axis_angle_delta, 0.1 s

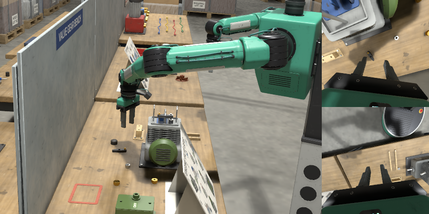R 464 -322 324, -1 1 -100, -37 93 1, 28. L 662 184 162, 0 -1 -100, 13 99 -1, 50. Base. Camera -214 1908 933, 36 -87 -34, -91 -40 6

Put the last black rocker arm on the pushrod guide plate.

right position: 0.0 -1.2 0.0; rotation: -0.99 0.16 -0.05 0.4
left position: 1.6 -1.8 -5.1; rotation: -0.01 0.00 1.00 21.8; gripper: 4.4
base: 0.0 0.0 0.0
